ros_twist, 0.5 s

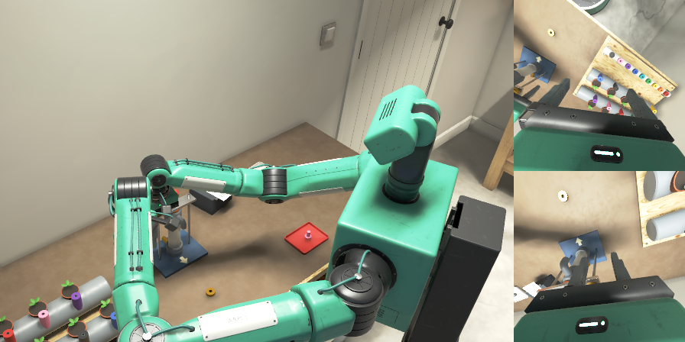R 682 9 215, 0 -1 -100, 51 86 -1, 44. L 585 243 350, 0 0 -100, 0 100 0, 110. Base. Camera 14 989 1346, 28 -74 -61, -91 -41 7

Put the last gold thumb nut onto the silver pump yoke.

right_twist: {linear: {x: -0.155, y: 0.031, z: -0.136}, angular: {x: -0.01, y: 0.01, z: 1.91}}
right_gripper: {position: 0.044}
left_twist: {linear: {x: 0.000, y: 0.000, z: 0.000}, angular: {x: 0.00, y: 0.00, z: 0.00}}
left_gripper: {position: 0.110}
cmd_vel: {linear: {x: 0.000, y: 0.000}, angular: {z: 0.000}}
